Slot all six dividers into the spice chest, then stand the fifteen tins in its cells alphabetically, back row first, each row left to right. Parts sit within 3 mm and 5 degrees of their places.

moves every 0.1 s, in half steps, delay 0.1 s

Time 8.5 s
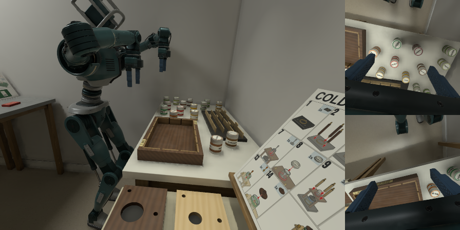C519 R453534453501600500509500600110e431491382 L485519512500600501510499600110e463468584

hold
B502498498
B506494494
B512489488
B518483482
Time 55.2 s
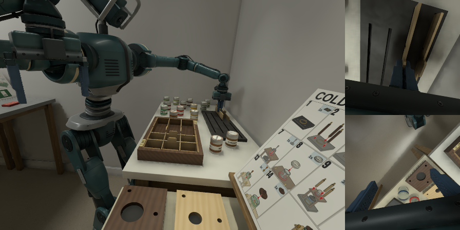C519 R437526338500600500564500577110e371503319 L582577503499600500600501497003e517504536

L476426476500486500500
L458446456500476500500
L448470444500470502500e491482510
L441488437500466502500
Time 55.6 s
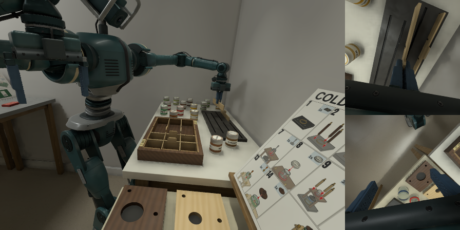C519 R437526338500600500564500577110e371503319 L575562497500600500600500509003e514500540

L438498433500464502500
L439500435498462500500
L439500435498462500500
L437500435498464502500
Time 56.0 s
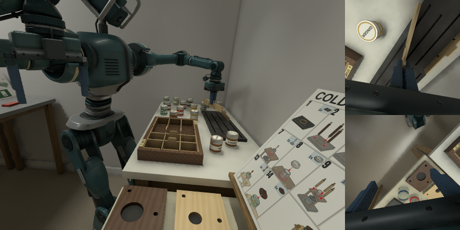C519 R437527338500600500564500577110e370502319 L560561480500600500592500540003e514498540

L436500433500464502500e513488480
L438500433500464500500
L440500433498464500500
L439500435498464502500
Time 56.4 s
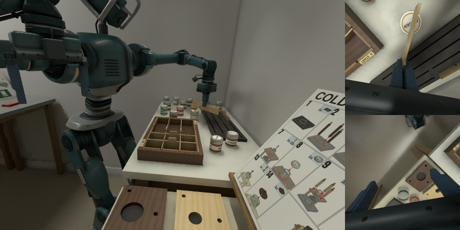C519 R437527338500600500564500577110e371503319 L548561467501600500580500561003e516496537

L439500435500462502500
L439500435500462500500
L439500435500464500500e523488454
L439500435498464500500e523488444
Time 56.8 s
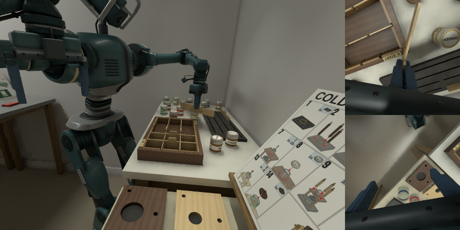C519 R437526338500600500564500577110e371503319 L534561453500600500559500580003e521495528

L439500435498464500500e521490444
L439500435500464500500e520490438
L439500435500462500500
L439502435500462500500
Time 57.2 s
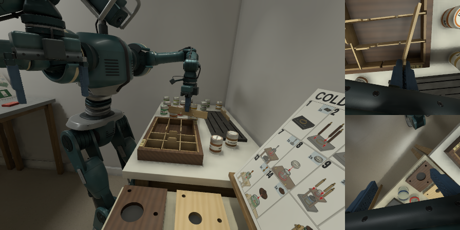C519 R437527338500600500564500577110e371503319 L518562437501600500532500595003e527492511

L441510437500464502500
L446520440498468500500
L461528458498476500500
L481530481500488500500
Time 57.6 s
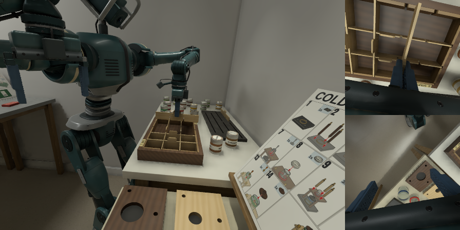C519 R437527338500600500564500577110e371503319 L507566425501600500509500600003e529494495

L493520493
hold
L500500500498500500500
hold
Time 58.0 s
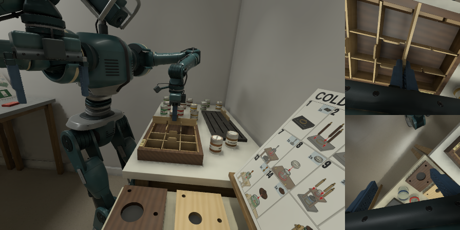C519 R437526338500600500564500577110e371503319 L506568424500600500507500600003e529495494

hold
L502506500e499496496
L502514500
L502518502
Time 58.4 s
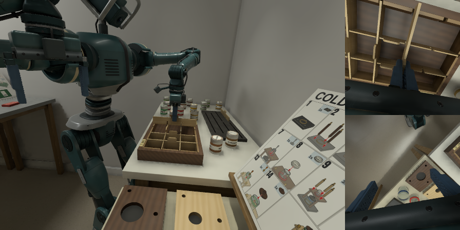C519 R437526338500600500564500577110e371503319 L506569424500600499507501600003e529495494

L500520502
L500518500
L500518500
L500522500
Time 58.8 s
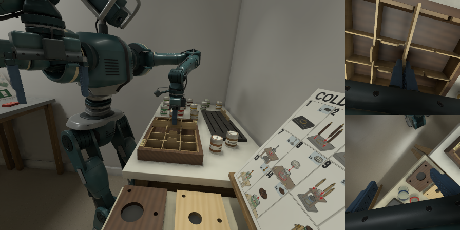C519 R437527338500600500564500577110e371502319 L506573424500600499507501600003e529497493

L500528500
L500530500
L500526500
L502522500
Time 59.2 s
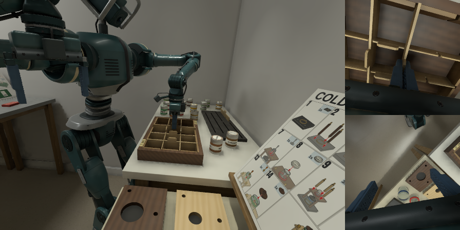C519 R437526338500600500564500577110e371502319 L506579424500600499507501600003e529501492

L502516500
L502508500
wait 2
L500500500
hold
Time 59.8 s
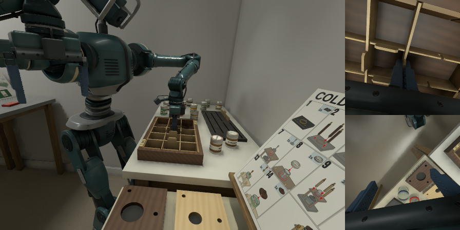C519 R437526338500600500564500577110e371502319 L506581424500600499507501600003e529502492

hold
hold
L502500500500500500517
hold
hold
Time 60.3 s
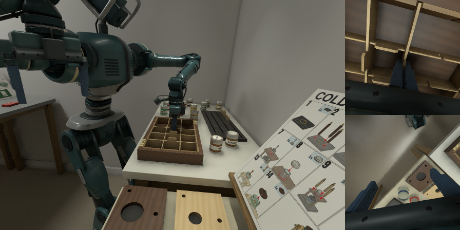C519 R437526338500600500564500577110e371502319 L506581424500600499507501600007e529502492

hold
hold
hold
L500494500
L500478500
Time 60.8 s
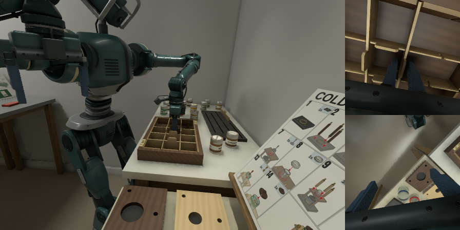C519 R437526338500600500564500577110e371502319 L506581424500600499507501600020e529502492

L503456504502500498503
L510432511500504498500
L526424524500514500500
L550444547500526502500
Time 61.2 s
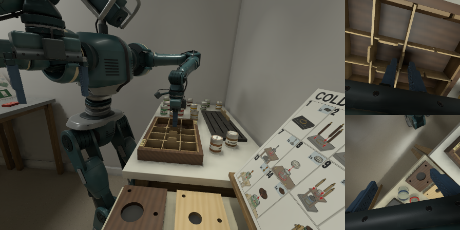C519 R437527338500600500564500577110e371502319 L507572425501600499508501600023e529498495

L565470562500534502500e489486579
L572488567500538500500e485494580
L574498569500538500500e481500572
L574502569502538500500
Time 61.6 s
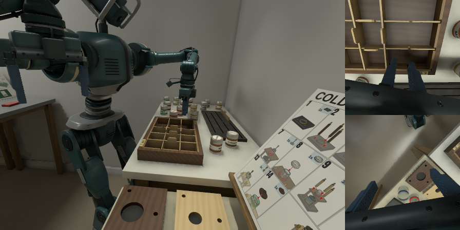C519 R437526338500600500564500577110e370502319 L520564437500600499532501595023e527494511

L574500567502538500500
L574500569500540500500
L572500569500540500500
L574500569502538498500
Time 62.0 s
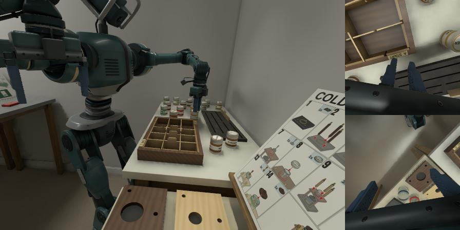C519 R437526338500600500564500577110e371502319 L537564452500600499558501582023e522496526

L574500567502538498500
L574500567500538500500e486500525
L572500569500538500500
L574500569500540498500
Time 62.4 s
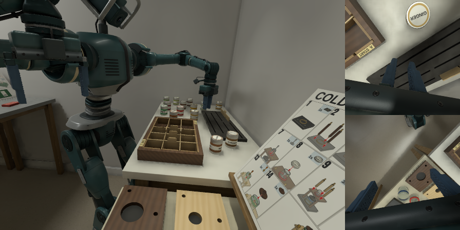C519 R437526338500600500564500577110e371502319 L553564467499600499579501562023e518497533

L574502569502540498500
L572500567502538500500
L572500567500538500500
L574500567500538498500e510500486
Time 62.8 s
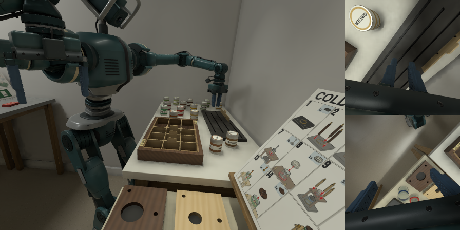C519 R437526338500600500564500577110e371502319 L570564483499600500593501536023e517499536

L574504567502538498500e513502480
L574512567502538498500e518506471
L562524557502534498500
L540532536502522498500
